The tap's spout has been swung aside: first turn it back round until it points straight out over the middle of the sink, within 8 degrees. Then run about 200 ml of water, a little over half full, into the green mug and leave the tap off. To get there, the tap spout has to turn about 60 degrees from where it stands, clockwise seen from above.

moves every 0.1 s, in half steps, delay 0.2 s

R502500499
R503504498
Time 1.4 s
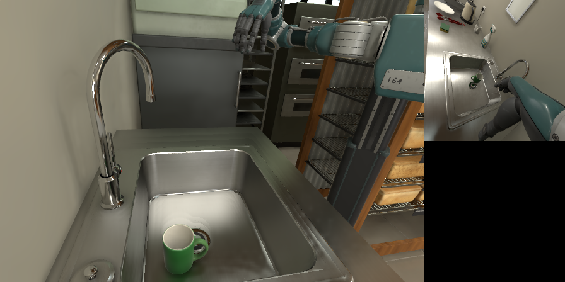C526 R532503432499600501443500418096t515488623i521606624m504606625r487607622l472604602e572493519

R503512498e500516500
R503526498e503528500
R500538497e504538502
R500548497e505544504
R502550499e507544503
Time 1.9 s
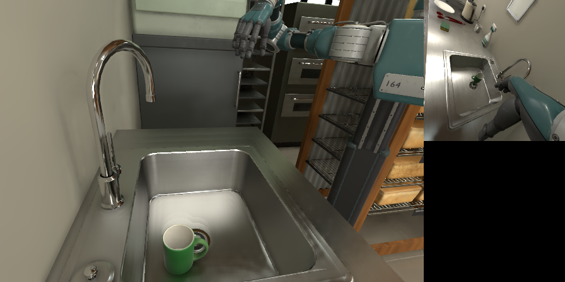C526 R532509432499600501443500418096t515488623i521606624m504606625r487607622l472604602e573498520

R503548498e507544503
R503544498e503546500
R502542499e501546502
R502534499e501540502
R502532499e503532500
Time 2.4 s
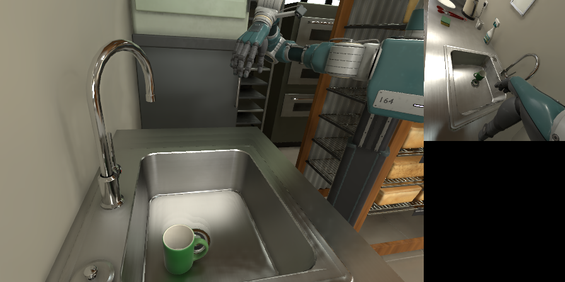C526 R532522432499600501443500418096t515488623i521606624m504606625r487607622l472604602e573511520

R502532499e504530502
R502528499e503530500
R502526499e500530500
R503526498e500530500
R503528498e500530500
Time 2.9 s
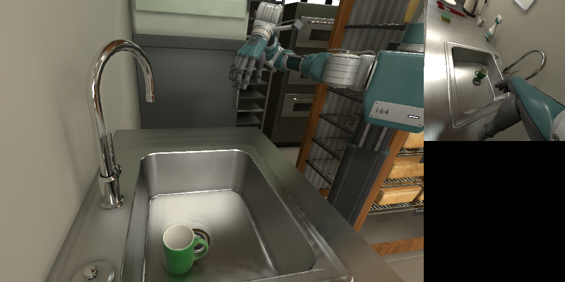C526 R532531432499600501443500418096t515488623i521606624m504606625r487607622l472604602e573519520

R500530497e503530500
R500530497e503530500
R502522499e496534498
Re495524496
hold
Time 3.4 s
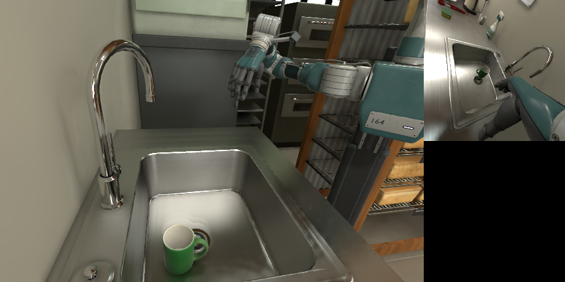C526 R532538432499600501443500418096t515488623i521606624m504606625r487607622l472604602e573527520

R503500498
hold
hold
R489504495496506498500
R477508492490514497500
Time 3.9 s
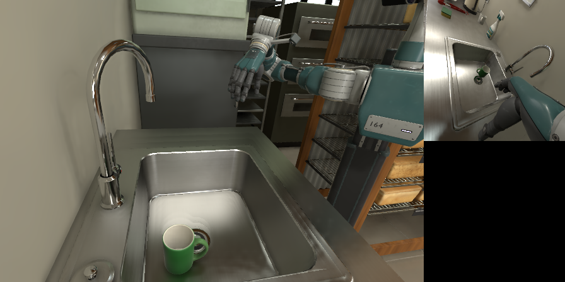C526 R533538432499600501443500418096t515488623i521606624m504606625r487607622l472604602e572528519

R467510489488520497500
R462510488485524496500
R456512487484528494500
R452514488481530494500
R451514486480530492500
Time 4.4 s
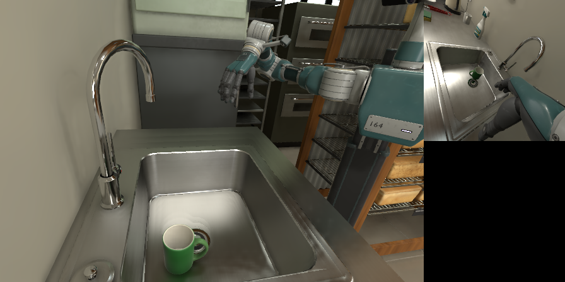C526 R523541429503599489428494431096t515488623i521606624m504606625r487607622l472604602e573528520

R451514486480532492500
R448510486481532494500
R448506486481530494500e483504490
R447500484481530494500
R444494484481532494500
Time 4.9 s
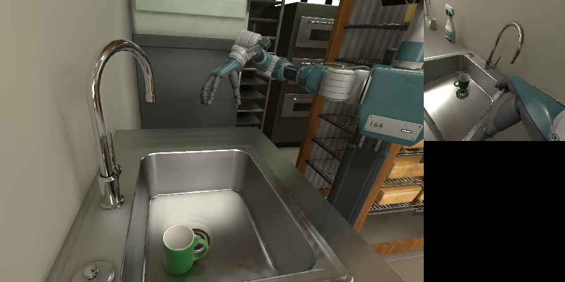C526 R509544425504595469411489456096t515488623i521606624m504606625r487607622l472604602e570527518

R441490483481532494500
R438484483481532494500
R437478481481532494500
R434472481481530494500
R432466480481530494500
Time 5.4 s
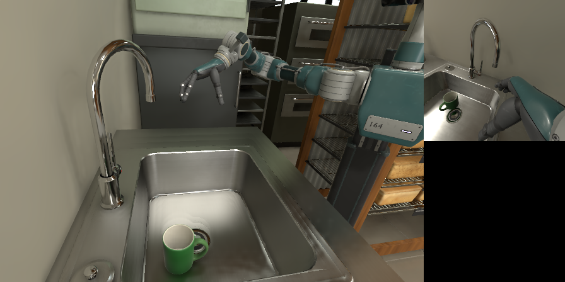C526 R491541420498588452401490486096t515488623i521606624m504606625r487607622l472604602e561527513

R429460480481532494500
R429458477482532496500
R433462475482530496500
R438478468484526494500
R446496460488522497500
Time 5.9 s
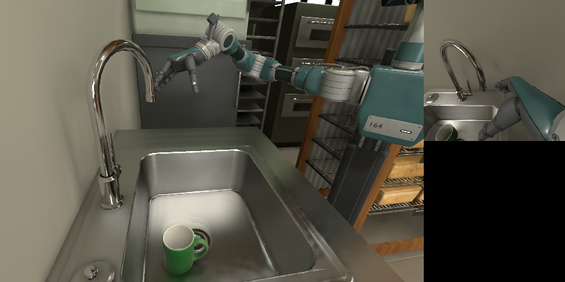C526 R471531414487579439401497516096t515488623i521606624m504606625r487607622l472604602e548527501

R462522454492514499500
R481542450
R503544453498502501500
R523536456
R544520466
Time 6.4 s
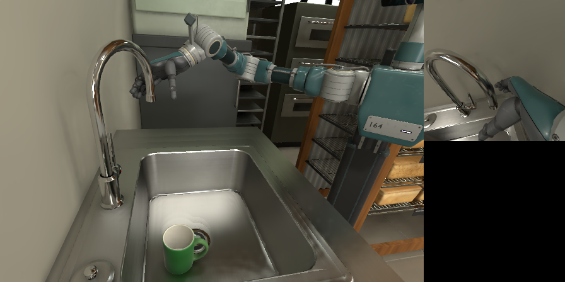C526 R462537401482575436404500527096t515488623i521606624m504606625r487607622l472604602e541527491

R561506471
R566498472
R563498467
R559498462
R556500458
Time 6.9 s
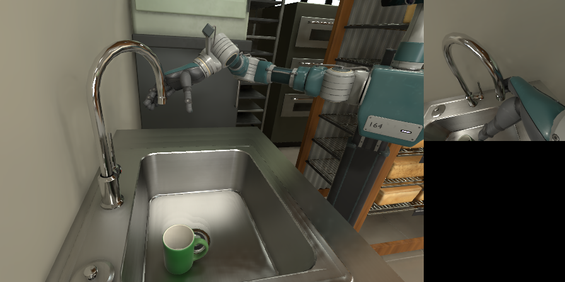C526 R476540392481574436404500528096t515488623i521606624m504606625r487607622l472604602e540527491

R553500454
R550498449
R545498446
R539500445
R533500450
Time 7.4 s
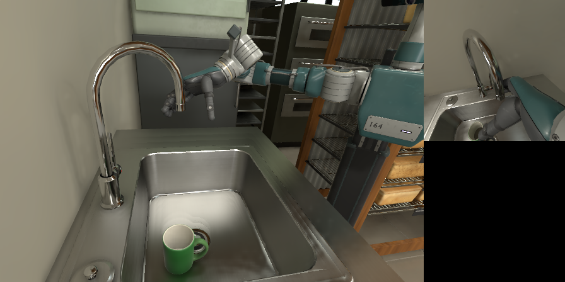C526 R489540379481574436404500528096t515488623i521606624m504606625r487607622l472604602e535529482

R527498456
R521498458
R518498460
R516498464i500499500
R513498471
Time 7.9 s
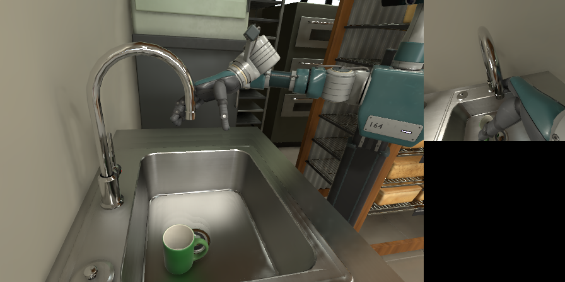C526 R495540367482574436404500527096t515488623i521606624m504606625r487607622l472604602e530531470

R508498484
hold
hold
Ri500501500
hold
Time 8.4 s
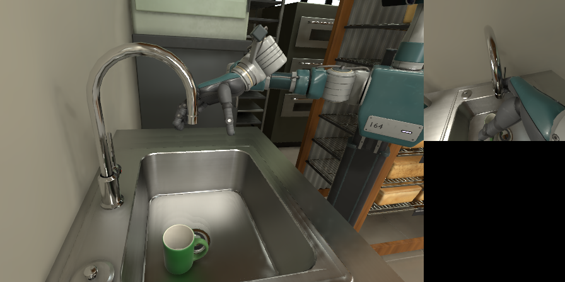C526 R496540363482574436404500527096t515488623i521605624m504606625r487607622l472604602e529531465

R506498501
hold
hold
Ri500498501
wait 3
R509480516
R515468531502500499500
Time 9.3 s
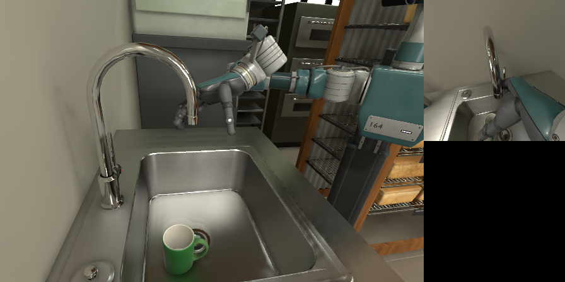C526 R497540363482574436404500527096t515488623i521605625m504606625r487607622l472604602e529531466

R523496528509506496500i500501500
R527542510516510491500i500502499
R527576490519514489500
R525592480519514489500e489496461
R523598476522514489500
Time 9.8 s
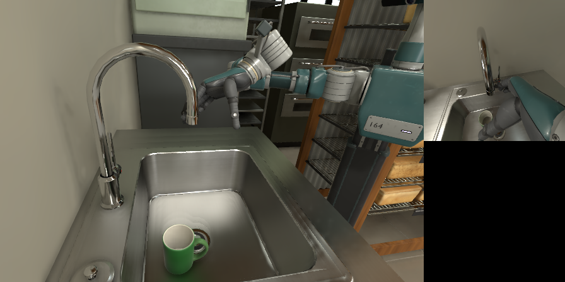C526 R501543368482580442405502532096t515488623i521605624m504606625r487607622l472604602e529532464

R518594477522516489500
R510598473522516486500
R496596471524516485500
R481590470525518487500
R468582469527518486500e504520416
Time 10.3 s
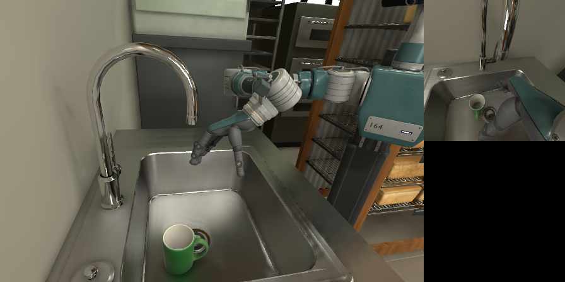C526 R505570361485591462412505547096t515488623i521606624m504606625r487607622l472604602e527536447

R452568468527518486500e508514415
R440556467525518487500e514512409
R437550471523518488500
R440540474520516490500
R450530479517512493500
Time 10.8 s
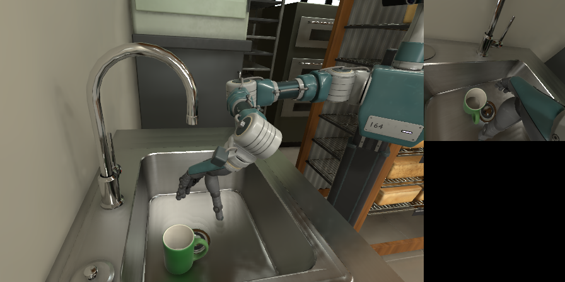C526 R493590353495599488422503562096t515488623i521606624m504606625r487607622l472604602e529540424

R464522484512508496500
R483510493506504498500
hold
R501496502
hold
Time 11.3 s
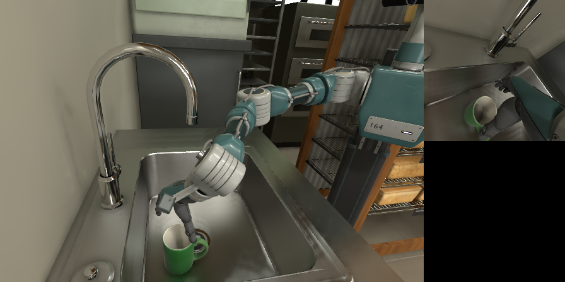C526 R483598350501600500427500569096t515488623i521606624m504606625r487607622l472604602e534542409

R503500500
R507518503
R511538505
R511546505
R508542504
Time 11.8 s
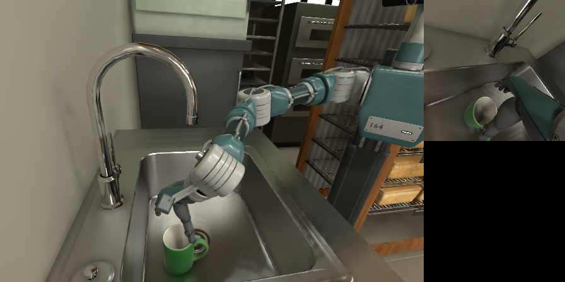C526 R483600350500600500427500569096t515488623i521606624m504606625r487607622l472604602e535544410

R504538502
R503536500
R503532500
R504526502
R504514502
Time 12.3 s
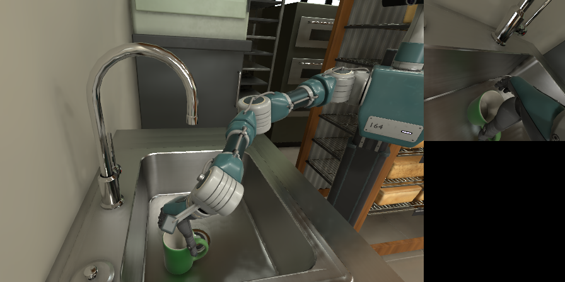C526 R484612351501600500427500569096t515488623i521606624m504606625r487607622l472604602e536549409

hold
hold
Rt500502501i500492502m500497500r500497500l500498501
Rt500508501i500487501m500492500r500492500l500494503
Rt500512501i500485501m500488500r500488500l500492504
Rt500501500i500490500m500488500r500488500
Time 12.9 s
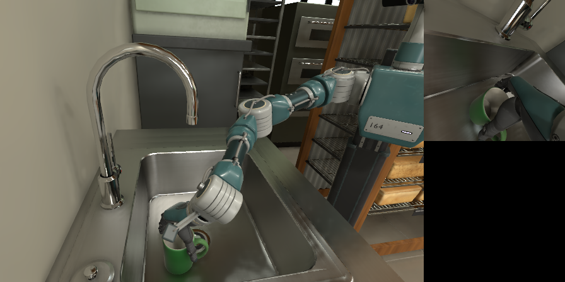C526 R484615351500600500427500569096t515489623i521601625m504604625r488604622l472603603e537550409

Rt500500501i500499500m500494500l501495502
Rt500508503i500495501m500502500l501495502
Rt500516504i500493501m500502500
Rt500518503i500490501m500499500
Rt500513502
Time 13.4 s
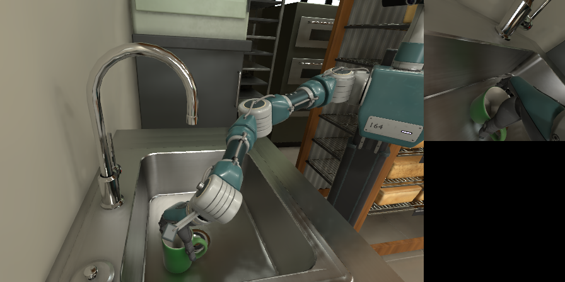C526 R484615351500600500427500569083t515496625i521592625m504596625r488591622l473593608e537550409

Ri499488500m500497500r500499500
Ri499487500m500497500
Rr500499500
hold
R503496500
R504482502e497486500
R503468505500498500500
R507466513500488500500
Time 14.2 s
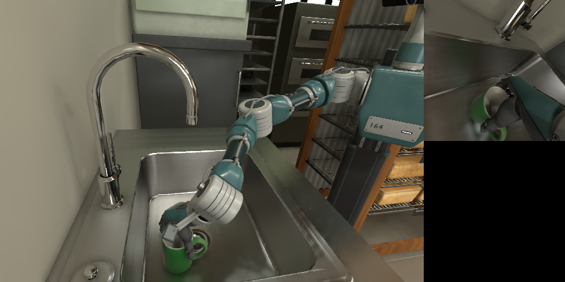C526 R484614351500600500427500569078t515500626i521593625m504594625r488590622l473592608e536549409

R514474522500480500500
R515484531500474500500
R516494533500470500500
R517498534500466500500
R518498536500464500500
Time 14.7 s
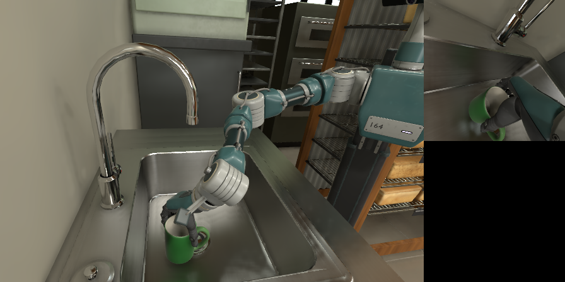C526 R486609356500600500417500556078t515500626i521592625m504594625r488590622l473592608e531546423

R517500534500468500500
R517502530500472500500
R514510522500478500500
R510518517499484498500
R507522510499490498500
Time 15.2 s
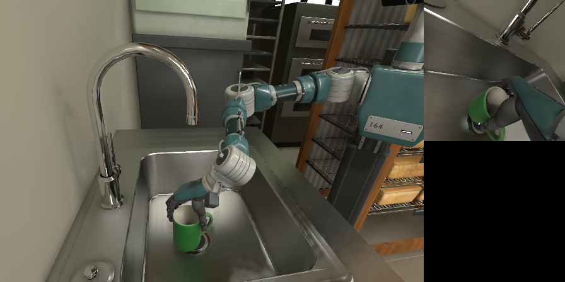C526 R490610364500600500404500529078t515500626i521592625m504594625r488590622l473592608e528545439

R503520505e500502500
R503510500
R503504500
hold
hold
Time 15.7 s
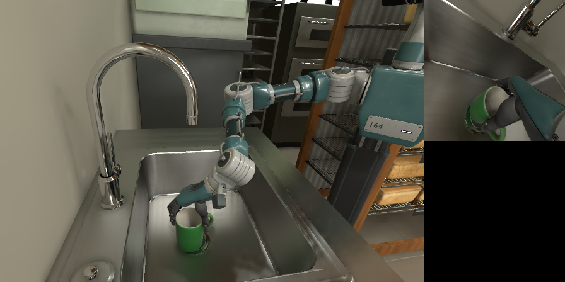C526 R491614366500600500403500523078t515500626i521592625m504594625r488590622l473592608e528546441

R503496500
hold
hold
R503498500
R503496500
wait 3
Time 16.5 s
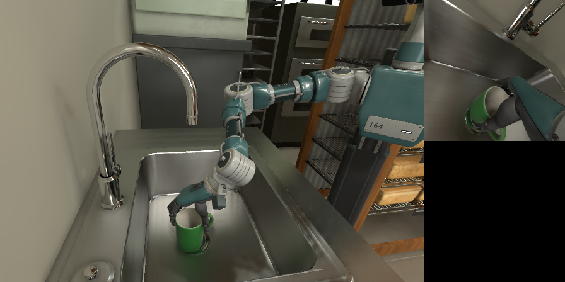C526 R491614366500600500403500523078t515500626i521592625m504594625r488590622l473592608e528546441

Rt500509501
R503498500t500504500i500494500m500499500
Rt500499500i500501500m500501500
Rr500501500l500501500
Rt500499500i500502500m500502500r500502500l500502500
hold
Ri500499500
R501486502t500497499i500506500m500507500r500507500l500507497
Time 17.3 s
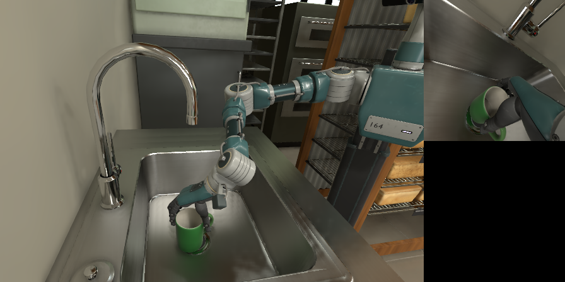C526 R491614365500600500403500523083t515498626i521595625m504596625r488591622l473593608e528546441

R502466503t500493498i500509500m500505500r500511500
R502446506t500494499i500491500m500492500r500492500l499492502
R504434509498500501500i500487500m500488500r500489500l500489503
R504436526491498501500m500488500r500490499l500492502
R506452553482498503500i500493500m500489500r500492500l500494500
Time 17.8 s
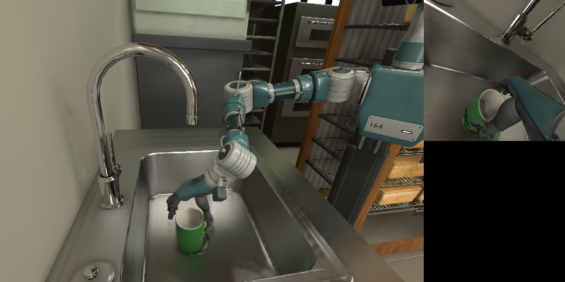C526 R490606366500600499403500523088t515491624i521593626m504595625r488592622l472591608e527542444

R504464578475498503500i500489500m500488500r500490500l500495500
R506472591469496505500t500506501i500497500m500501500r500496500l500498500
R502472589466496504500t500516502i500496500m500501500r500498500l500499500
R495468580466496504500t500505500i500496500m500496500r500498500l500497500
R483462562466496504500t500505499m500495500r500497500
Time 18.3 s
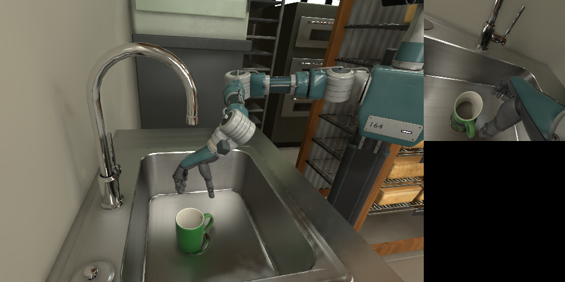C526 R491595384496598478402501521072t515495625i521581625m504583626r488580622l473582609e532535474

R469458547466496504500t500506499i500498500m500495500
R455452530466496504500t500510500
R442448519466496504500t500511500
R435444505465496506500t500503500i500498500m500499500
R428442495466496507500t500508499i500494499m500497499
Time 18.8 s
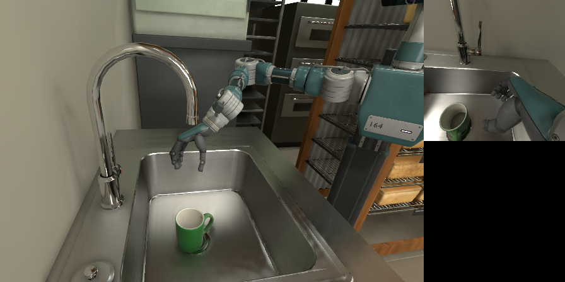C526 R482583396494586449401502516053t515509625i521577626m504577626r488578622l473579609e542528493

R425442488467496506500t500504500i500501500m500500499
R424442483469496505500t500506500i499500500m500499500
R424442480469498505500t500501500i500503500m500502500
R426442479470498507500
R431446483472498505500m500501500
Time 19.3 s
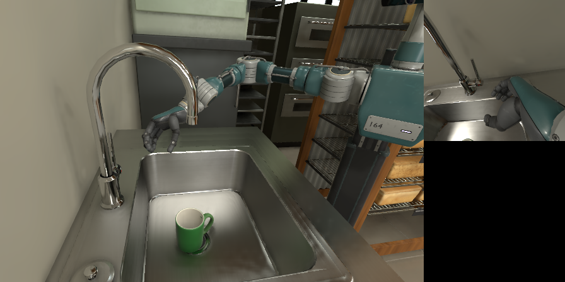C526 R461568392493566425401502511043t515518625i521575625m504576625r488578622l473579609e540529491

R438452485475498506500
R449460487479498505500
R460468489485500503500
R477478492490500503500
R495490496
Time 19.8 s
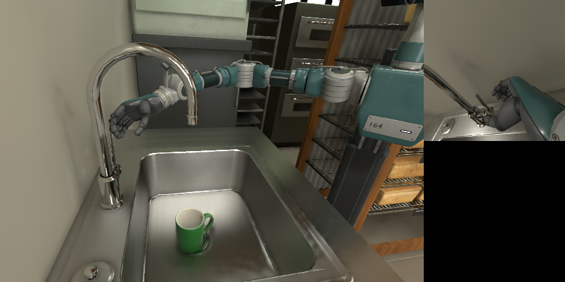C526 R444555388493547412400501508045t515517624i521576625m504577625r488578622l473579609e535532481

hold
hold
hold
hold
hold
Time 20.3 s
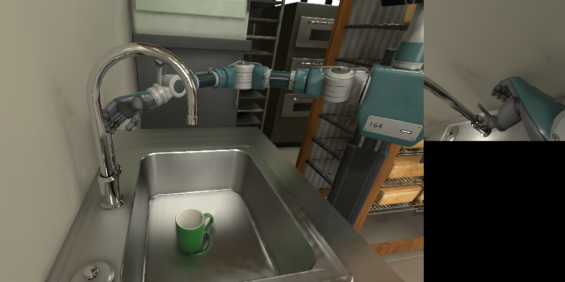C526 R441553387493544410400500508045t515517624i521576625m504577625r488578622l473579609e535532481

R508498497
hold
hold
R507498495t500501500r500499500l500499500
R505504479t500505500i500496500m500495500r500495500l500495500
R504512460r500495500l500495500e487504472
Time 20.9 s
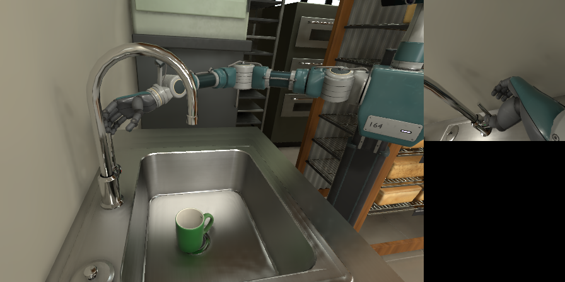C526 R442553386493544410400500508045t515517624i521576625m504577625r488577622l473579609e535532480

R502516452t500505500i500496500m500495500r500495500l500495500e483502463
R503514453t500504500i500496500m500496500r500495500l500496500
R505512462t500503500i500496500m500497500
R505508472i500499500m500499500
R505504487t500507499i500497500m500498500
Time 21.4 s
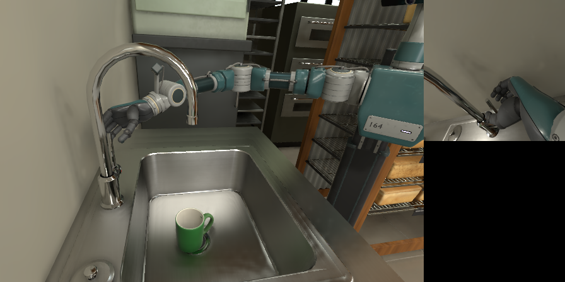C526 R441557375493544411400500508031t515524624i521570625m504569625r488569622l472572609e531533472

Rt500501500i500500501m500500501
Rt500506499i500497500m500498500
Rt500500501i500498500m500498500r500497500l500497500
Rt500503501i500494500m500494500r500495500l500495500
Rt500503500r500495500l500495500
Rt500505500i500494500m500495500r500495500l500495500
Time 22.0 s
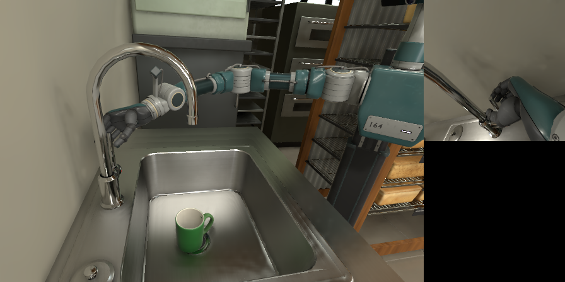C526 R441558374493544411400500508023t515529624i521567625m504567625r488567622l472570609e531534471

Rt500505500i500494500m500494500r500495500l500495500
Rt500504500i500494500m500494500r500495500l500495500
Rt500505500i500494500m500494500r500495500l500495500
Rt499505500i500494500m500500499r500495500l500495500
Rt499505500i500494500r500495500l500495500
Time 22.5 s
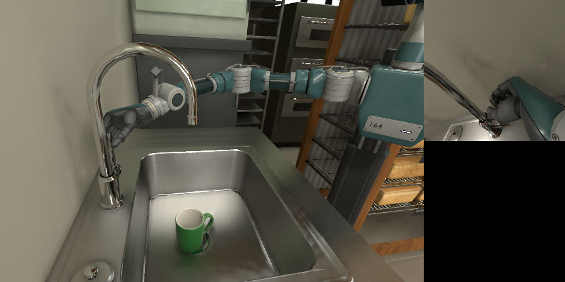C526 R441558374493544411400500508008t516535625i521557626m504559626r488559622l472561609e531534471

Rt500503499i500497499m500496499r500493500l500493500
Rt501509496i499494497m500493498r500498499
Rt502516494i499489495m501492498r500497498l501496500
Rt502520492i499491495m501495498r500497499
Rm500497499r500499500
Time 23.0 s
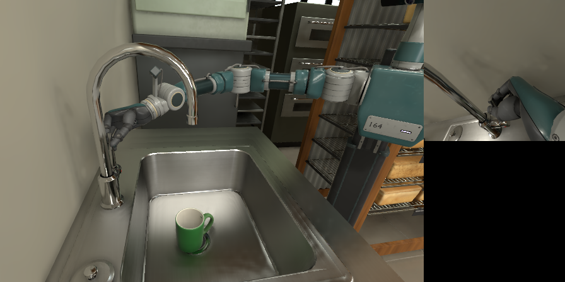C526 R441558374493544411400500508004t515536625i521553626m504556625r487553622l472552609e531534471

Ri499494496m500496498r501498500
Rt502517494r501496499
hold
R504496499
hold
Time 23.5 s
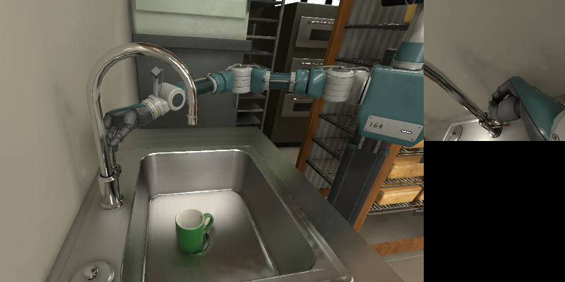C526 R441558373493545411400499508000t515538624i520551624m504557626r487554622l473551609e531534471

hold
Ri500496498r501496498
hold
hold
hold
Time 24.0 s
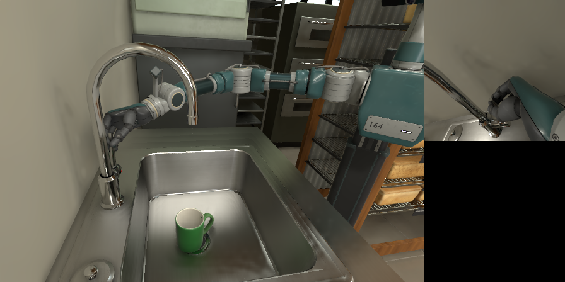C526 R441558373493545411400499508001t515538624i520551624m504556626r487554622l473551609e531534471

hold
hold
hold
hold
R513498501
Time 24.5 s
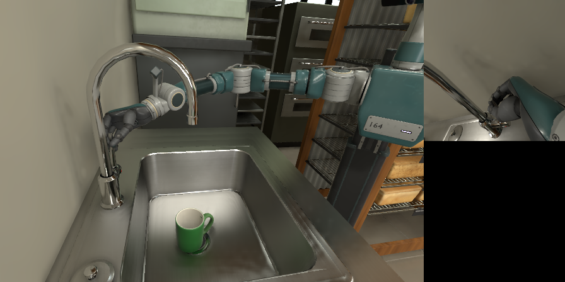C526 R441558373493545411400500508000t515538624i521551624m504556626r487554622l473551609e531534471

R520498503
R527500503
R532500504
R532502504t502515494m500492497r501493497
R530504503
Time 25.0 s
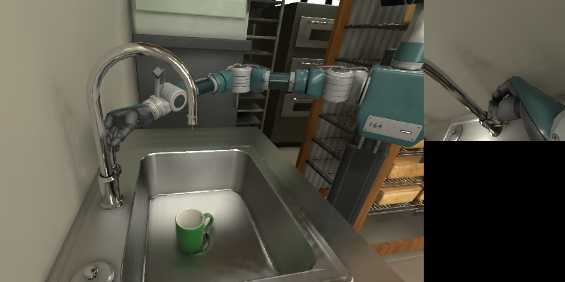C526 R443558374492544411400499508001t515540624i521552624m504559626r487557623l473551609e532533474

hold
R516504501t504515494i500497499
Rr502489495
hold
hold
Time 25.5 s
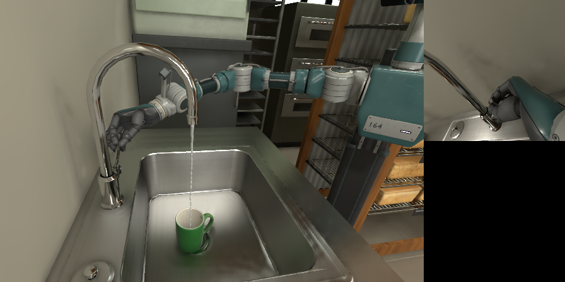C526 R446558374492544411400498508002t514539624i521552624m504560627r487560624l473551609e532533476

hold
hold
R513502501
hold
Rm500489495r501489495
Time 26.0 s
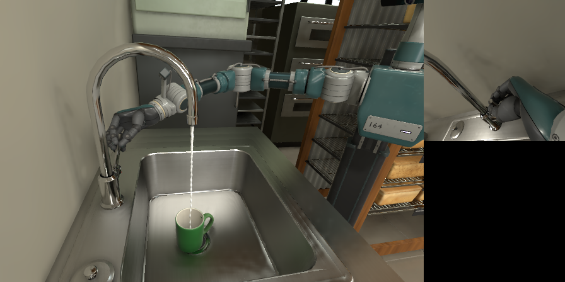C526 R446558374492544411400498508002t515539624i521552624m504560627r487560623l473551609e532533476

hold
Ri500498500
hold
hold
R513502501
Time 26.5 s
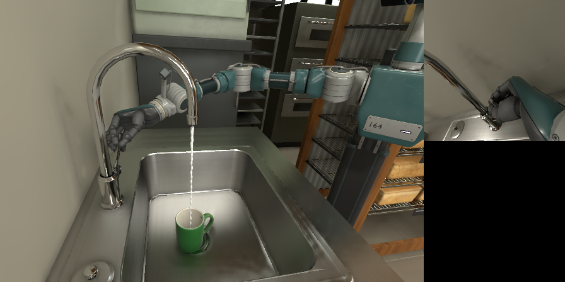C526 R446558374492544411400498508002t515539624i521552625m503560627r487560623l473551609e532533476

hold
hold
hold
hold
hold
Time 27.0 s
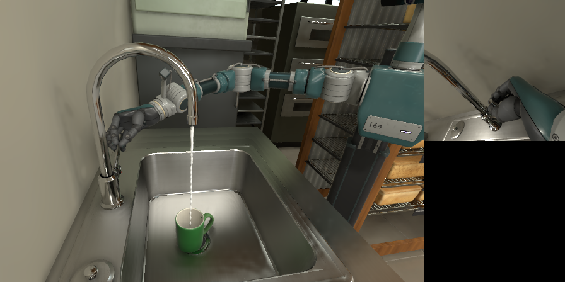C526 R446558374492544411400498508002t515539624i521552625m503560627r487560623l473551609e533533476

hold
hold
hold
hold
Rt505515495m501489495
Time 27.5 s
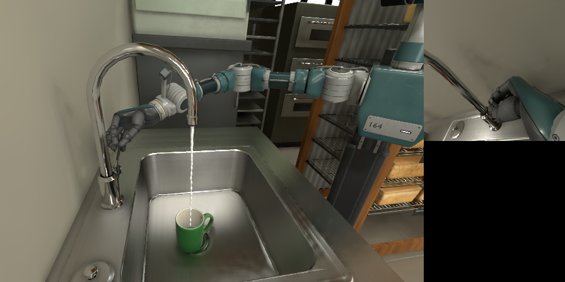C526 R446558374492544411400498508002t515539624i521552625m503560627r487560623l473551609e532533476

hold
hold
hold
hold
hold
